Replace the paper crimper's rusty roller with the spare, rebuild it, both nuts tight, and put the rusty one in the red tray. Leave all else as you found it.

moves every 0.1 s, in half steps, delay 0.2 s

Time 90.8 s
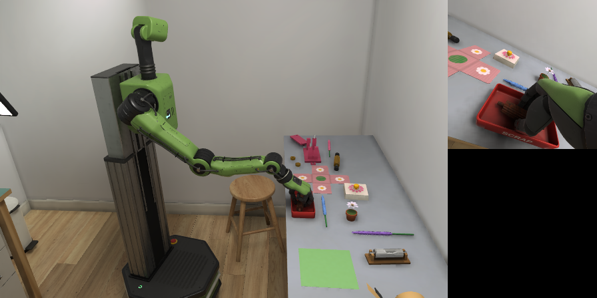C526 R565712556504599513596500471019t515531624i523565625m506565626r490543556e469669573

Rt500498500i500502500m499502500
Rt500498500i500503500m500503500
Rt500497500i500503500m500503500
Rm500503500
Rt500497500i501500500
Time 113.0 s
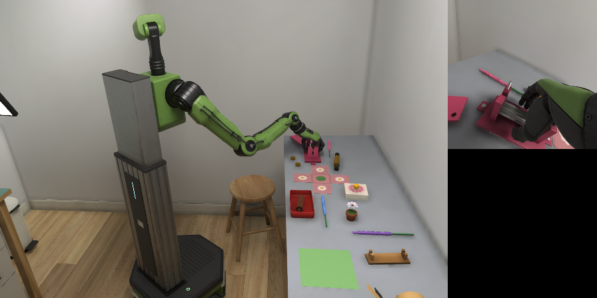C526 R601705665507598516598496483047t515515624i523578625m507578625r490540569e515674618

R507410496494502502500r500500497
R524428483492504502500
R542456465493506504500
R556480448491508505500
R562502440493510504500
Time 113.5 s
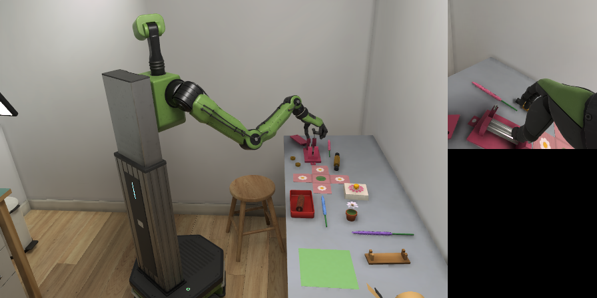C526 R606686661506599510598496480047t515515624i523578625m507578625r490540566e522666620

R558518442495510504500
R553536447497510503500
R548554451501508502500
R542564457502508501500
R535562463502506499500
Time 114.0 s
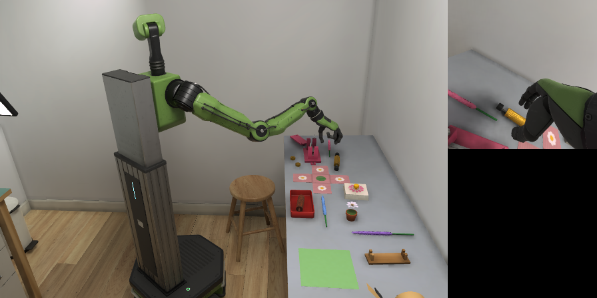C526 R620693647502600505596499472047t515515624i523578625m507578625r490540566e529657620

R524542474502504499500
R511520487
hold
hold
hold
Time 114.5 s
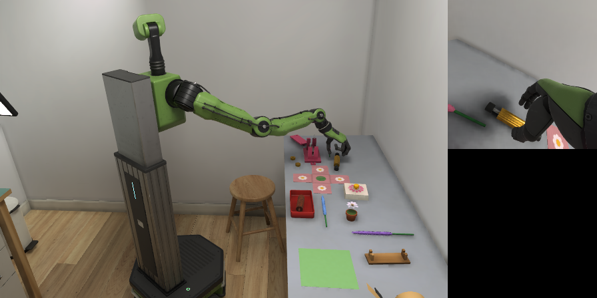C526 R626702642502600507595500469047t515515624i523578625m507578625r490540566e531654621

hold
R501522498504502499500
R501544498506504498500
R499558498508504498500
R499552498507504496500
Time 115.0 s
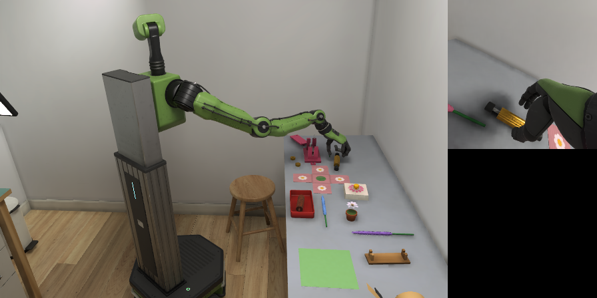C526 R626706642503600509595500468047t515515624i523578625m507578625r490540566e531654621

R498534499
hold
hold
hold
Rt500504500i500496500m500496500
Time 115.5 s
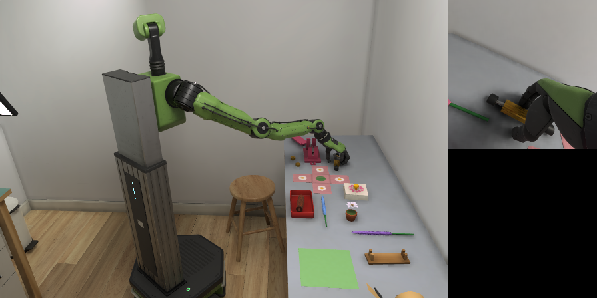C526 R626714642505599512594500466047t515515624i523578625m507578625r490540566e530656621

Rt500505500m500495500
Rt500505500i500496500m500495500
Rt500504500i500496500m500495500
Rt500504500i500496500m500495500
Rt500504500i500496500m500495500
Rt500504500i500496500m500495500
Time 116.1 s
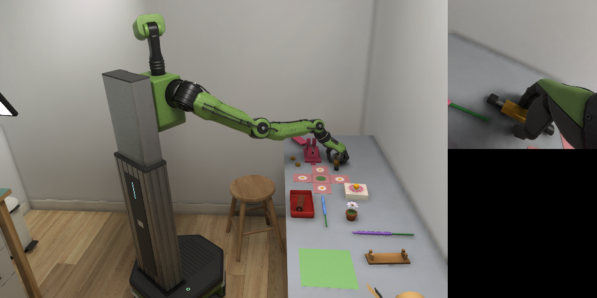C526 R626714641505599512594500466035t515521624i523572625m506571625r490540566e530656621

R500500500t500504500i500496500m500501500
Rt500504500i500496500m500502500
Rt500504500i500496500
Rt500504500i500496500
Rt500500499i501500500m500499500
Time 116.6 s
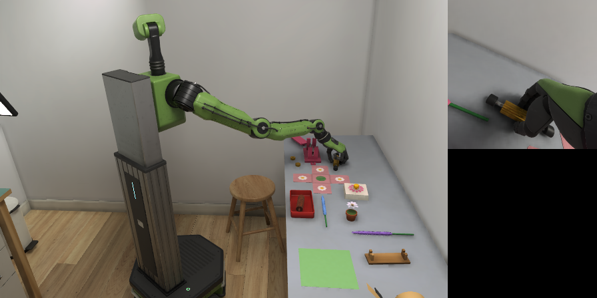C526 R626714641505599512594500466026t515527624i523566625m507569625r490540566e530656621

Rt501512496i499494498m500493498r500500499
Rt503525491i498488496m499487495r500500497
R500496500t504533487i497483494m499485494
R501474502498500499500i498483494r500500497
R497448503497500497500i498482493m499486494r500500497
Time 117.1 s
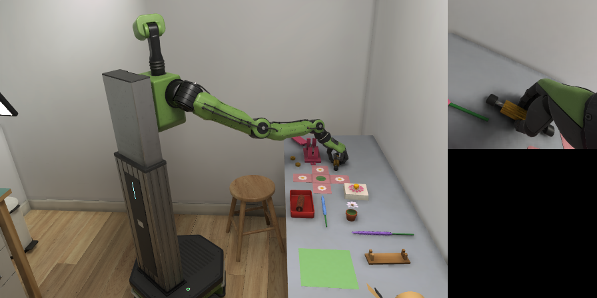C526 R626714641505599512594500466020t515531623i523565625m506566624r490541564e530656621

R491432511497500497500
R479428521497498497500r500500497
R466422535495494497500
R456416544495490497500t504532486i498482494r500501497
R453422547497488497500
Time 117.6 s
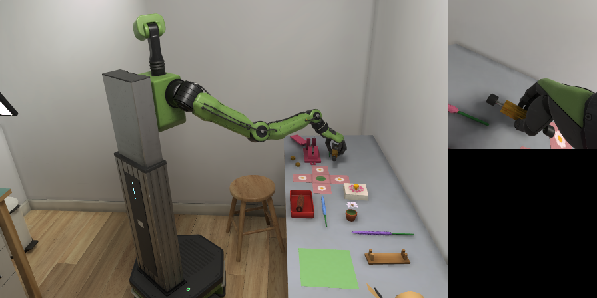C526 R622698645507599509595496468019t515531624i523565625m505565624r490541560e528660617

R451440547499488498500
R445464555502488499500r500501498
R441484563503486503500
R441500563503486503500
R449510554503488503500
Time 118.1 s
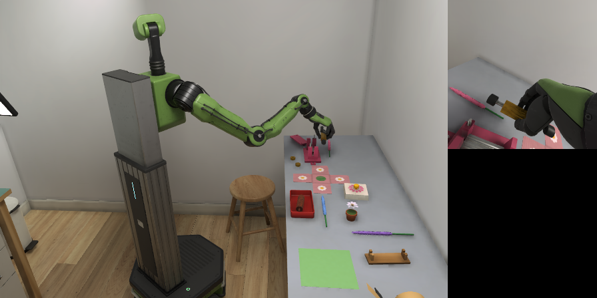C526 R608685658508599509597494478019t515531624i523565625m505565624r490542556e523665618

R468530532503492503500
R487540514
R497532505
hold
R499498502500500500500
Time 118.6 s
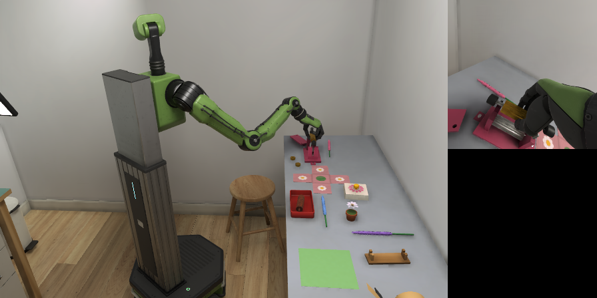C526 R601692665505599511599497484019t515531624i523565625m505565624r490542556e519670620

Rt503531487m500487495r500501500
R500498500
hold
hold
hold
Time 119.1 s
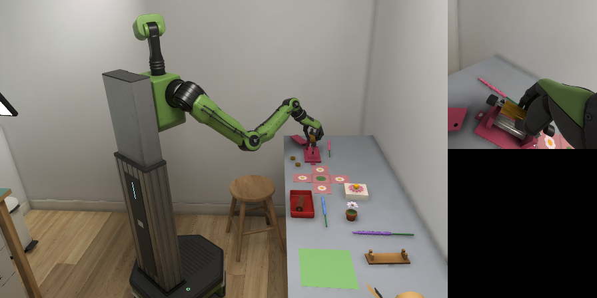C526 R601692665505599511599497484019t514531624i523565625m506566624r490543556e519670621

R498500499503500495500
R495506497506500492500
R495516497
R498520501
R499526502
R499528502502500501500
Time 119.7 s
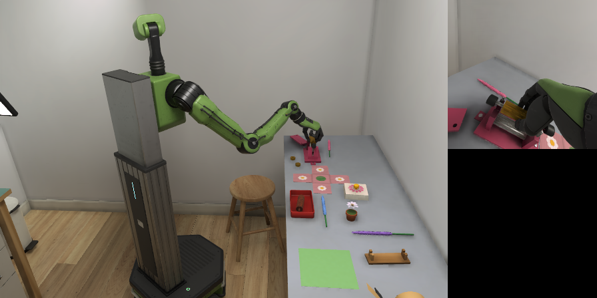C526 R601695665508599514599494484019t514531624i523565625m506566624r490543556e517672618

R500528500
R499526498
R498516499
R498504501
hold
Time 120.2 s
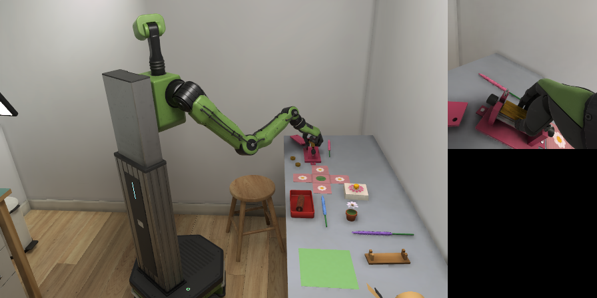C526 R601702665508599515599495484019t514531624i523565625m506566625r490543556e515674618

hold
Rt501516494i499490497m500493497
Rt499500500i500499500m500499500
Rt500499500i500502500m500501500
Rt500498500i500503500m500503500
Rt500497500i500504500m500504500
Rt500491500i500507500m500508500r500499502
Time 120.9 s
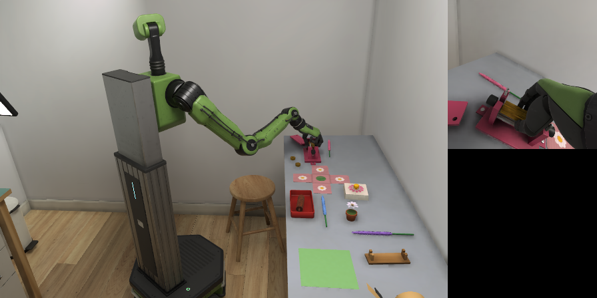C526 R601702665508599515599495484024t514528624i523567625m506567625r490543556e515674618

Rt501483500i500515500m500515500r500498506
Rt501480500i500518500m500519500r500497507
Rm500512500r500498506
Rt500492500r500499504
Rm500501500r500500503
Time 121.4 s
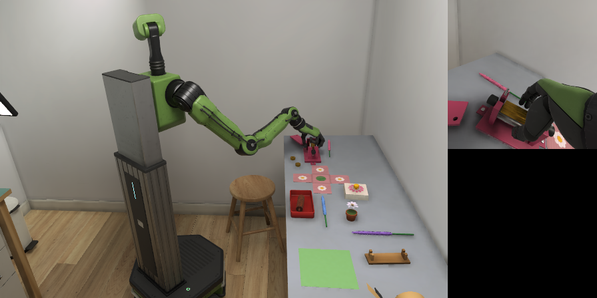C526 R601702665508599515599495484061t515510624i523585626m506586625r490540562e515674618

hold
hold
R500500500
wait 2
R500484500498500501500
R500458500
R500434506496498501500
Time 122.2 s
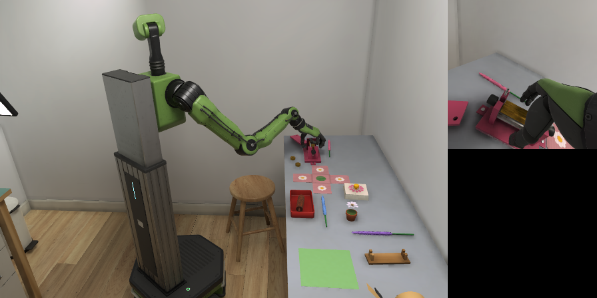C526 R601702665508599515599495484069t515505624i523588626m506588625r490540566e515674618

R498426515496496501500
R494438537497488503500
R490464565499478502500
R487488591499472504500
R484498604501468504500
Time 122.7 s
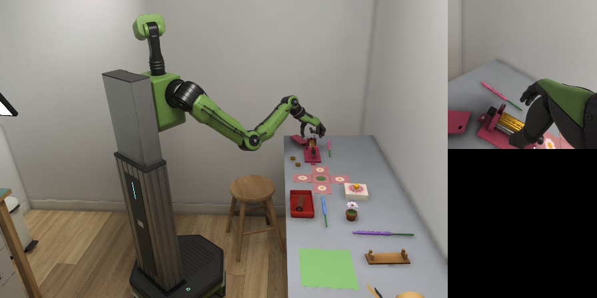C526 R600687670506599512599496490069t515505624i523589626m506588625r490540566e519669625

R484504603501468502500
R484514590501472502500
R487530579501476502500
R488550572499478502500
R488560568499478502500
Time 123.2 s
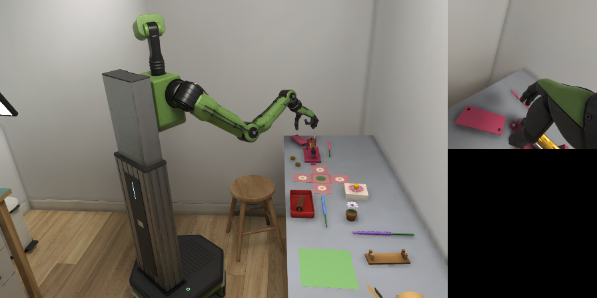C526 R596688694499599513599498516069t515505624i523589626m506588625r490540566e517665641

R490560559500482500500
R493542542500488500500
R495520520500494500500
hold
hold
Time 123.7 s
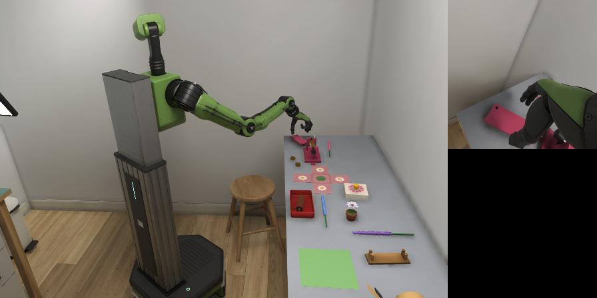C526 R593701708496599511595500531069t515505624i523589626m506588625r490540566e516663649

hold
hold
R500522500
R500542500
R498556499
R500550500502500499500
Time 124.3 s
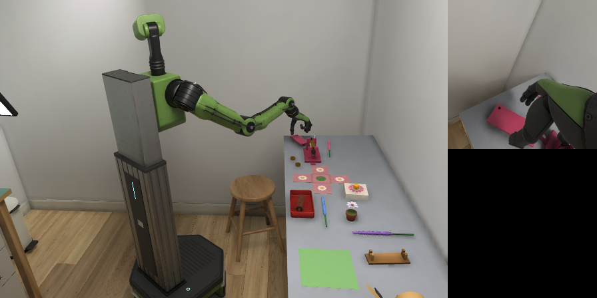C526 R593703709496599512595500532069t515505624i523589626m506588625r490540566e515663649

R498532501
hold
R500500500
hold
Rt500505500i501496500m500496500
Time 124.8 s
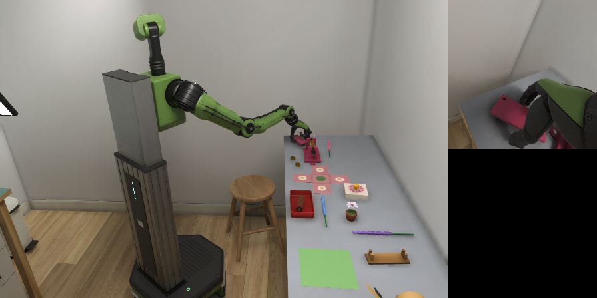C526 R593712709496599512595500532069t515505624i523589626m506588625r490540566e514664648

Rt500513500i501489500m500488500
Rt500513500i500489500m500488500
Rt500506500i500493500m500493500
Rt500506500m500497500r500500499
Rt501516497i499493499m500494498r500500497
Rt502527494i499488498m500489497
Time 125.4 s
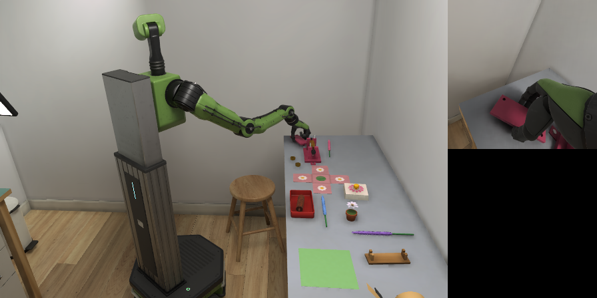C526 R593712709496599512595500532046t515516624i524578626m506577625r490540566e514664648

Rt502526493i499487497m500488496r500500497
R500496500t502527493i499484497m500484496r500500497
R500474500
R499448498r500500497
R502432491500502500500i498486497m499486496r500501497
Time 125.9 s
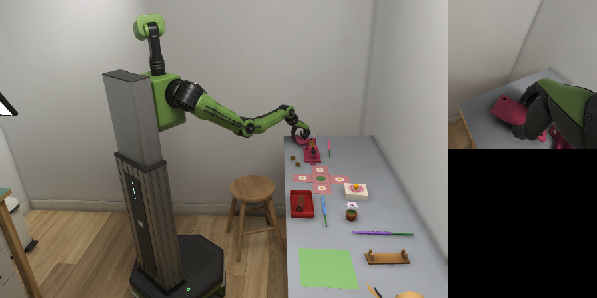C526 R593710709496599512595500531042t515519624i524576625m507576625r490540561e514664648

R501428483498506501500t502526494i498487498m499487497
R505418474500508500500t502523494i499489498m499488497r500501498
R506412465500510500500t502522495m500489497r500501498
R507424452500514500500t501520495i499490498m500490497
R510442441500518500500t501519496r500501499
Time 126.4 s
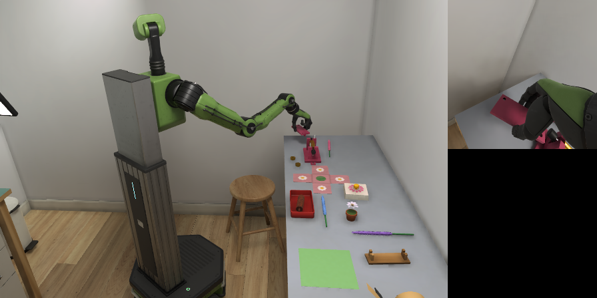C526 R594691704497599512597499526042t515519624i524576625m506576625r490542557e517663646

R513472423500524500500r500501499
R516490406499528498500t502522495i499489498m500489497
R519498393499532498500t502524494i499488498m500488497
R520498390498534499500t502525494
R517502401498532499500
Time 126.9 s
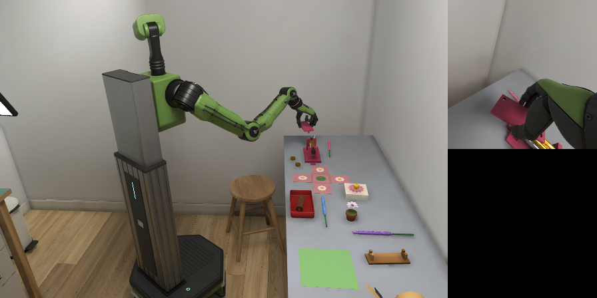C526 R598683683502599512600498504043t515518624i524576625m506576625r490543556e520666633

R512508419498526501500
R506524450498516501500
R503536476500508500500
R502530491
hold
